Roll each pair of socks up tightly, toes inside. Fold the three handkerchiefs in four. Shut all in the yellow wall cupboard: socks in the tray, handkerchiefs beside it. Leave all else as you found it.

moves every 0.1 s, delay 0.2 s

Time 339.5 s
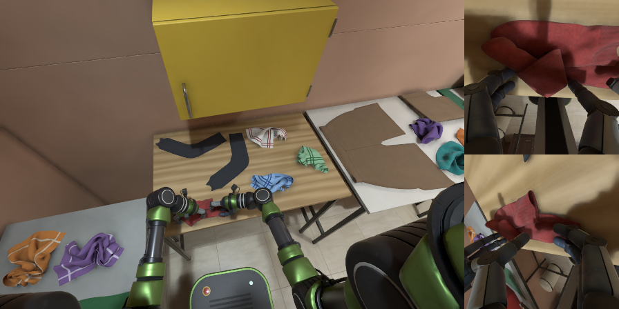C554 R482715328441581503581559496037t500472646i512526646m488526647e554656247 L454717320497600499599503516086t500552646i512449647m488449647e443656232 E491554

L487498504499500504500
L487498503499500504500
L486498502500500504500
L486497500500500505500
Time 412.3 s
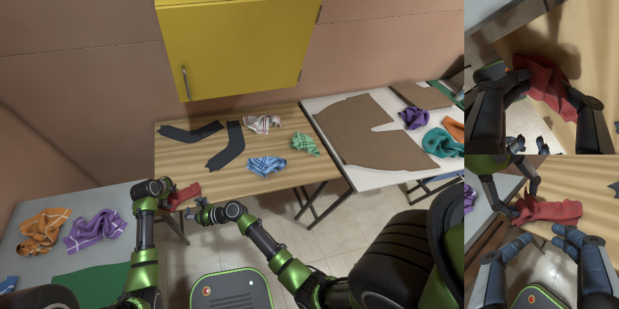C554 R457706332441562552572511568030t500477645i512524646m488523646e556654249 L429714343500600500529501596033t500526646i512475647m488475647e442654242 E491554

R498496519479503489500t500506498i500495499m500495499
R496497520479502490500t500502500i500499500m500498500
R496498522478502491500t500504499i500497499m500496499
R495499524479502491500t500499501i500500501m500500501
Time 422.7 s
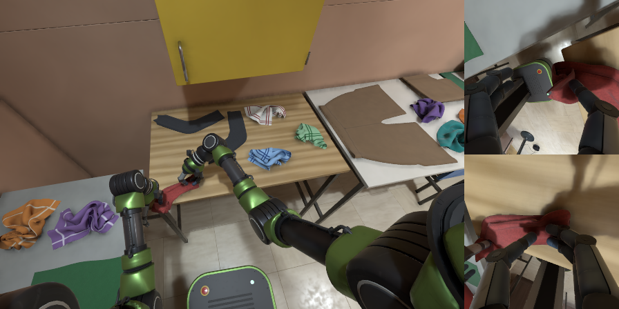C554 R454698353473595487585530542014t500484646i512515647m488515647e529645294 L422694318491595470529531590089t500554646i512448647m488448647e444658238 E491554

R500499498500503500500 L497499501500503500500 B503490510
R500500498500503500500i500501500 L497499501500503500500 B503490511
R501500498500503501500 L497500502500503500500 B503488512
R500500498500503501500 L497500502500503500500 B503488513
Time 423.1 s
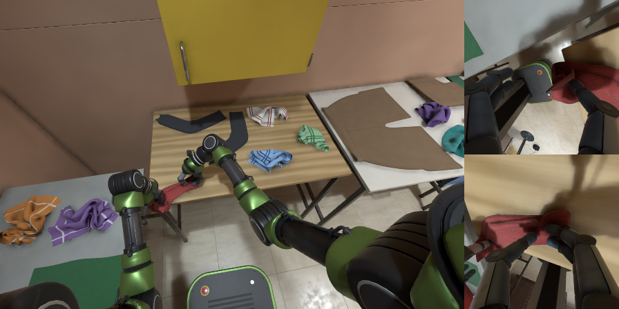C554 R451698354472595487587530540014t500484646i512515647m488515646e526644294 L418694320490595470532531590089t500554646i512448647m488448647e440657241 E491554

R500499498500503500500 L497499502500503500500 B504487514
R500499498500504500500 L496499502501504501500 B504487514
R500500498500504500500 L495499503501504500500 B504485515
R500500498500504500500 L496499503500504500500 B504485515
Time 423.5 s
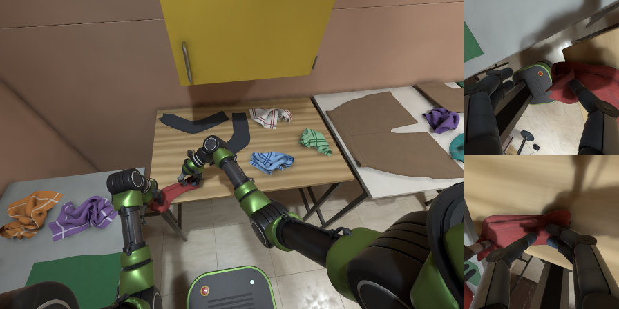C555 R453699352472595488588531537014t500484646i512515647m488515646e530646292 L420695319489595470534531589089t500554646i512448647m488448647e443659240 E491554

R500500497500504500500 L496499503500504500500 B504485516
R500500498500504500500i500501500 L496500503500504501500 B504485516
R500500498500504500500 L495500503500504500500 B504484517
R500499498500504500500 L495500503500504500500 B505483517
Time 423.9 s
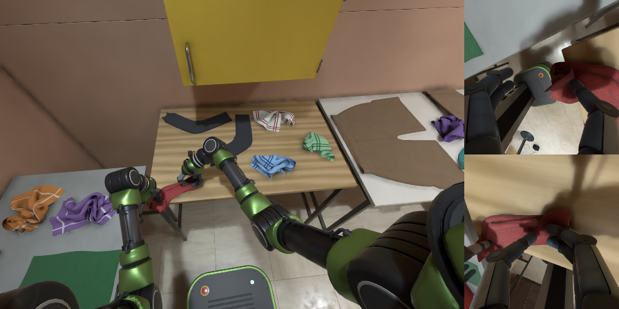C555 R453698353471595489589531534014t500484646i512515647m488515646e530647292 L418694321488595471538531587089t500554646i512448647m488448647e443658242 E491554

R500499497500504500500 L495499503500504500500 B505483518
R500500497500504500500 L496499503500504500500 B505483518
R499500497500504500500 L495499504500504500500 B504483518
R499499497500505501500 L495499504500505500500 B505483518
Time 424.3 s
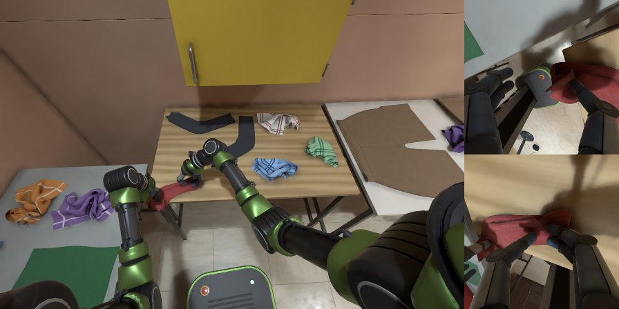C555 R451699349471595490590531531014t500484646i512515646m488515646e530648287 L415695318487595472541531586089t500554646i512448647m488448647e443658240 E491554

R499499498501505501500 L495499504500505500500 B505483518
R499500498500505500500 L496500504500505500500 B505482518
R500500498500504500500 L496500504500504500500 B504482517
R500499498500504500500 L496499503500504501500 B505483517
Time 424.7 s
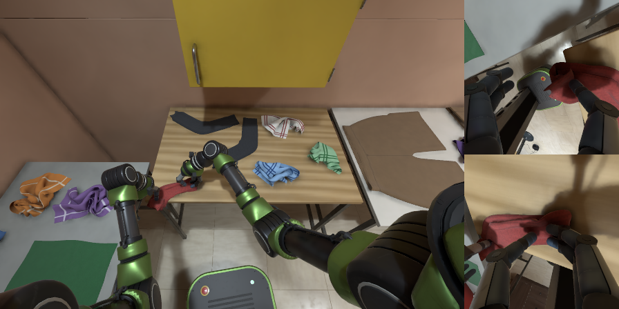C554 R457696354470595492592531524014t500484646i512515646m488515646e536646290 L419691326485595473547531583089t500554646i512448647m488448647e446655248 E491554

R500500498500504500500 L496499503500504501500 B505484517
R499500498500505500500 L495499504500504500500 B505484518
R499500498500505500500 L495500504500504500500 B504484517
R500499498500504500500 L496499504500504500500 B504484516
